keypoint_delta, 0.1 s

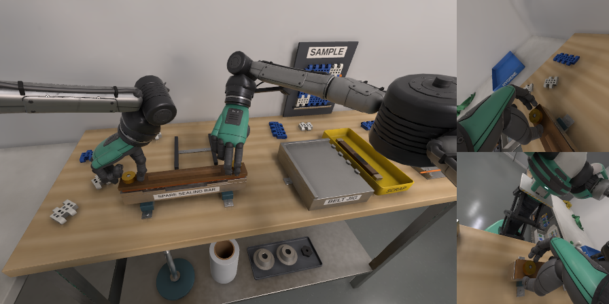R 28 344 378, 0 100 -1, -24 -1 -97, 39, tips 15 20 125, 24 73 125, 7 73 125, -10 40 66, -22 39 59. L -218 348 330, 0 100 1, 100 0 2, 39, tips 15 -20 124, 24 -74 125, 6 -74 125, -10 -41 66, -21 -39 59. Base. Head -12 31. Camera 1293, 2 63 77, 100 -3 0

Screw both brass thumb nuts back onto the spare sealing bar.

R499500500501501496505501504t500500499i500499500m500500500r500500500l500500500 L501499499495500500504501499t500500500i500500500m500501500r500500500l500500499 B500500500
